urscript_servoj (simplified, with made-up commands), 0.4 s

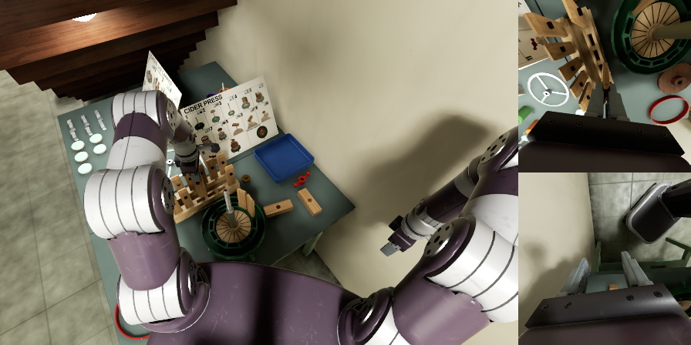R joints 29 34 30 108 0 8 -80, 339 -342 216, 0 0 -100, -78 63 0, 60. L joints 19 32 46 71 0 31 86, 455 328 230, 0 0 -100, -97 -25 0, 11. Torso joints 888. Base. Camera 13 14 973, 56 11 -82, 19 -98 0
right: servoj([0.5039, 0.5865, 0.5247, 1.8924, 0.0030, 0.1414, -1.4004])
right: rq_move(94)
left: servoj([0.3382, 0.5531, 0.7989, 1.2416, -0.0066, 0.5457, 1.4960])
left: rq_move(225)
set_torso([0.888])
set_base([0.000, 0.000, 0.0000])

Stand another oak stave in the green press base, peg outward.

right: servoj([0.5043, 0.5861, 0.5250, 1.8930, 0.0048, 0.1406, -1.4024])
left: servoj([0.2563, 0.4880, 0.8121, 1.3115, -0.0112, 0.5301, 0.7057])
left: rq_move(255)
set_base([0.000, 0.000, -0.0003])
